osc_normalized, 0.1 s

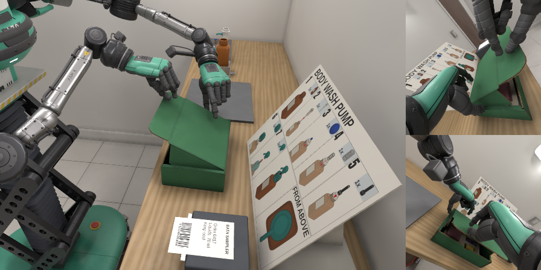R 472 37 166, 42 2 -91, 91 3 42, 0, tips 14 37 124, 16 55 126, 6 44 74, -9 40 66, -22 39 60. L 580 68 107, 13 -31 -94, -34 88 -34, 47, tips 15 -4 124, 15 -88 125, 6 -44 75, -10 -40 66, -21 -39 59. Base. Camera 611 -642 535, -6 81 -59, 99 10 4

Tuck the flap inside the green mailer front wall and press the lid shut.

[-0.005, 0.009, -0.005, 0.000, 0.000, 0.000, 1.00, 0.000, 0.000, 0.000, 0.000, 0.000, 0.000, 0.000, 0.000, 0.000, 0.000, 0.000, 0.000, 0.000, 0.000, 0.000, 0.007, -0.003, -0.004, -0.015, -0.018, 0.002, 0.02, 0.000, 0.000, 0.000, 0.000, 0.000, 0.000, 0.000, 0.000, 0.000, 0.000, 0.000, 0.000, 0.000, 0.000, 0.000, 0.000, 0.000, 0.000]
